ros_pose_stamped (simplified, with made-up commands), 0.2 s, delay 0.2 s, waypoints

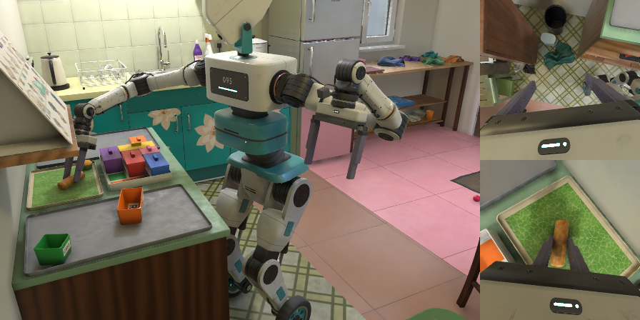R 617 -375 28, 45 23 -86, 46 -89 0, 36. L 225 499 221, 26 0 -97, 0 -100 0, 128. Base. Camera 1091 1087 675, -62 -68 -39, -73 68 -2
right_pose: {position: {x: 0.6173, y: -0.3748, z: 0.0283}, orientation: {x: -0.938, y: -0.228, z: -0.254, w: 0.060}}
right_gripper: {position: 0.0360}
left_pose: {position: {x: 0.2250, y: 0.4994, z: 0.2206}, orientation: {x: 0.991, y: 0.001, z: 0.131, w: 0.000}}
left_gripper: {position: 0.1280}
base: {forward: 0.0000, left: 0.0000, turn_left: 0.000}

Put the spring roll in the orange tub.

right_pose: {position: {x: 0.6172, y: -0.3748, z: 0.0373}, orientation: {x: -0.938, y: -0.230, z: -0.253, w: 0.056}}
right_gripper: {position: 0.0327}
left_pose: {position: {x: 0.2253, y: 0.4992, z: 0.2207}, orientation: {x: 0.992, y: 0.001, z: 0.129, w: -0.001}}
